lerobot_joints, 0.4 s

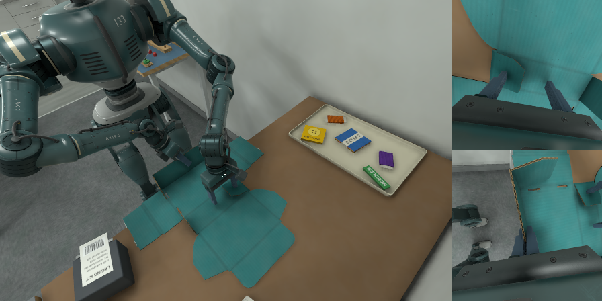R joints 78 22 -117 113 40 -51 19, 370 20 817, 29 36 -89, 95 1 31, 3. L joints 65 8 -80 57 63 -77 50, 562 40 809, 9 -3 -100, 2 -100 3, 80. Torso joints 420. Base. Camera 914 -161 1459, -56 37 -74, 64 76 -11
{"right_j1.pos": 78.4, "right_j2.pos": 21.5, "right_j3.pos": -116.8, "right_j4.pos": 113.3, "right_j5.pos": 40.2, "right_j6.pos": -51.0, "right_j7.pos": 19.2, "right_grip.pos": 2, "left_j1.pos": 65.2, "left_j2.pos": 8.3, "left_j3.pos": -80.2, "left_j4.pos": 57.0, "left_j5.pos": 63.3, "left_j6.pos": -76.7, "left_j7.pos": 50.3, "left_grip.pos": 72, "t1.pos": 419.8, "forward.pos": 0.0, "left.pos": 0.0, "turn_left.pos": 0.0}

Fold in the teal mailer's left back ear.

{"right_j1.pos": 78.6, "right_j2.pos": 21.5, "right_j3.pos": -117.0, "right_j4.pos": 113.1, "right_j5.pos": 40.6, "right_j6.pos": -50.4, "right_j7.pos": 18.6, "right_grip.pos": 0, "left_j1.pos": 64.9, "left_j2.pos": 6.1, "left_j3.pos": -81.0, "left_j4.pos": 53.6, "left_j5.pos": 62.3, "left_j6.pos": -76.5, "left_j7.pos": 49.7, "left_grip.pos": 72, "t1.pos": 419.7, "forward.pos": 0.1, "left.pos": 0.0, "turn_left.pos": 0.0}
